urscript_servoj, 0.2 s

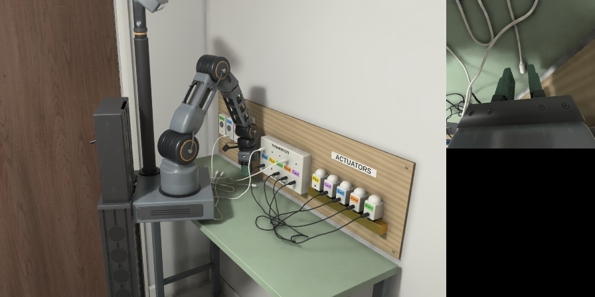R joints -40 28 124 -4 27 66, 349 234 70, 3 -1 -100, 38 92 0, 27. Torso joints 576. Base. Camera 69 -1516 837, 9 93 -35, 99 -10 0
servoj([-0.6962, 0.4933, 2.1625, -0.0689, 0.4714, 1.1471])
rq_move(183)
set_torso([0.576])
set_base([0.000, 0.000, 0.0000])

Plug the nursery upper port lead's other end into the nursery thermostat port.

servoj([-0.6953, 0.5080, 2.1600, -0.0706, 0.4595, 1.1568])
set_base([0.000, 0.000, -0.0001])
